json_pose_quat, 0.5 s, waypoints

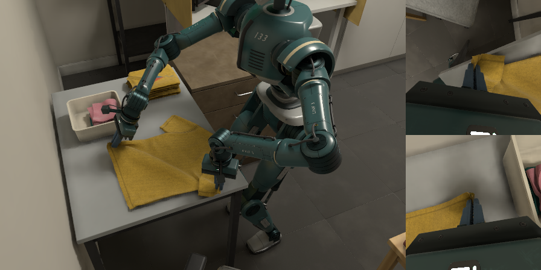R 630 -44 58, 50 -9 -86, -4 -100 9, 4. L 348 271 38, -1 0 -100, 80 -61 0, 3. Base. Camera 694 967 988, -28 -68 -68, -92 38 0
{"right": {"position": [0.630, -0.044, 0.058], "rotation": [0.047, 0.965, -0.006, 0.260], "gripper": 0.004}, "left": {"position": [0.348, 0.271, 0.038], "rotation": [0.001, 0.896, 0.444, -0.003], "gripper": 0.003}, "base": [0.000, 0.000, 0.000]}

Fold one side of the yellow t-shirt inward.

{"right": {"position": [0.629, -0.011, 0.072], "rotation": [0.113, 0.948, -0.031, 0.295], "gripper": 0.001}}
